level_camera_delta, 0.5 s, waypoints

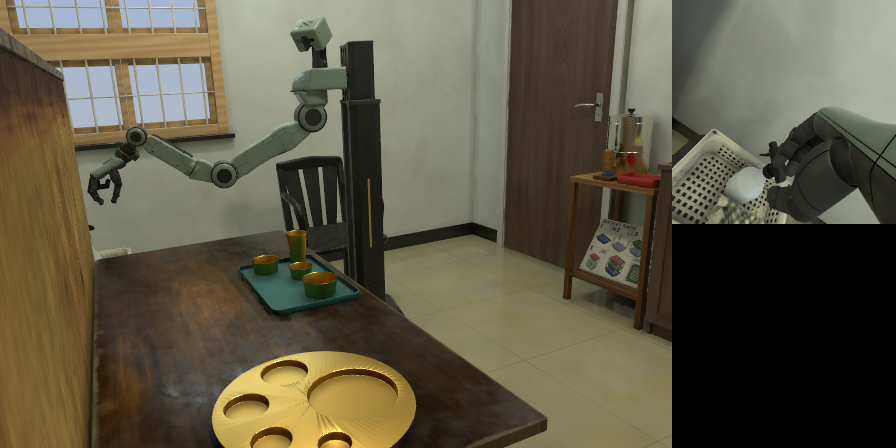R -872 358 1889, -9 99 8, -93 -6 -37, 24, tips 20 35 148, 31 77 150, 8 77 150, -13 48 79. Base. Camera 1185, -1 25 97, 100 5 0

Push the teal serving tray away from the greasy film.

R575496319502467499501t500500500i500500500m500501500r500500500
